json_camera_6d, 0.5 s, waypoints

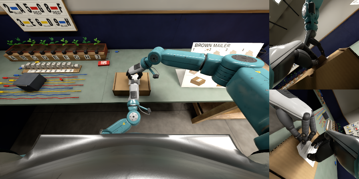R 1 -78 606, 0 35 94, -100 1 0, 31, tips 15 24 124, 21 70 126, 4 70 125. L 3 -35 579, 0 -42 91, 8 90 42, 0, tips 15 -40 123, 20 -50 125, 4 -52 124. Base. Head 0 57. Camera 566, 0 -54 -84
{"right": {"position": [0.001, -0.078, 0.606], "rotation": [0.004, 0.935, -0.354, -1.000, 0.005, 0.002], "gripper": 0.031, "thumb": [0.015, 0.024, 0.124], "index": [0.021, 0.070, 0.126], "middle": [0.004, 0.070, 0.125]}, "left": {"position": [0.003, -0.035, 0.579], "rotation": [0.997, -0.072, -0.030, 0.078, 0.904, 0.420], "gripper": 0.000, "thumb": [0.015, -0.040, 0.123], "index": [0.020, -0.050, 0.125], "middle": [0.004, -0.052, 0.124]}, "base": [0.000, 0.000, 0.000], "head": [0.000, 0.998]}

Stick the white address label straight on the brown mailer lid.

{"right": {"position": [0.001, -0.071, 0.615], "rotation": [0.004, 0.936, -0.352, -1.000, 0.005, 0.000], "gripper": 0.031, "thumb": [0.015, 0.024, 0.125], "index": [0.021, 0.070, 0.126], "middle": [0.004, 0.070, 0.125]}, "left": {"position": [0.003, -0.035, 0.579], "rotation": [0.997, -0.072, -0.030, 0.078, 0.904, 0.420], "gripper": 0.000, "thumb": [0.016, -0.050, 0.119], "index": [0.019, -0.039, 0.121], "middle": [0.004, -0.049, 0.123]}, "base": [0.000, 0.000, 0.000], "head": [0.001, 0.998]}
